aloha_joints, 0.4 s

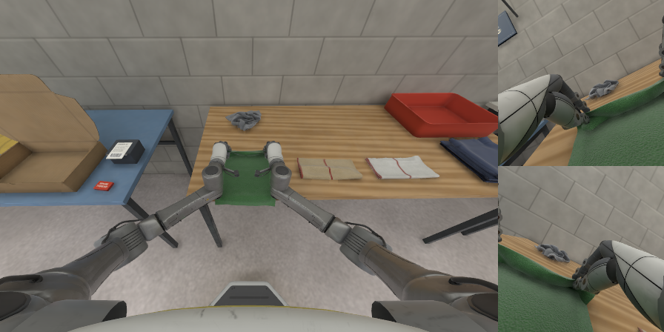R joints 26 21 -45 82 -49 -41 95, 743 -86 42, 69 13 -71, 72 -7 69, 0, tips 17 41 136, 26 55 136, 6 56 136, -11 52 131. L joints 27 25 -49 84 -46 -44 98, 740 106 42, 69 -12 -72, -73 -7 -68, 1, tips 17 -40 136, 26 -57 136, 6 -57 137, -12 -51 131. Torso joints 727. Base. Head 0 49. Camera 134 0 623, 66 0 -75, 0 -100 0
[0.477, 0.444, -0.859, 1.470, -0.802, -0.768, 1.702, 0.01, 0.017, -0.040, 0.136, 0.026, -0.057, 0.136, 0.006, -0.057, 0.137, -0.012, -0.051, 0.131, 0.454, 0.359, -0.792, 1.429, -0.853, -0.722, 1.655, 0.00, 0.017, 0.041, 0.136, 0.026, 0.055, 0.136, 0.006, 0.056, 0.136, -0.011, 0.052, 0.131, 0.727, 0.000, 0.000, 0.000, 0.001, 0.848]

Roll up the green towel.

[0.459, 0.447, -0.860, 1.492, -0.809, -0.777, 1.696, 0.00, 0.022, -0.081, 0.116, 0.019, -0.033, 0.126, 0.005, -0.043, 0.129, -0.012, -0.052, 0.131, 0.440, 0.361, -0.793, 1.446, -0.858, -0.729, 1.651, 0.00, 0.023, 0.082, 0.116, 0.019, 0.032, 0.126, 0.006, 0.045, 0.130, -0.011, 0.052, 0.131, 0.727, 0.000, 0.000, 0.000, 0.000, 0.848]
